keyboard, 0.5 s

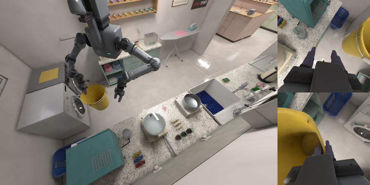R -678 922 622, -3 90 -43, -95 10 28, 14. L -242 827 479, -34 85 -40, -74 1 67, 54. Base. Camera 2045, -2 83 56, 100 3 0

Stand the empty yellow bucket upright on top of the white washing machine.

R> x14 B 63 -114 -7.3
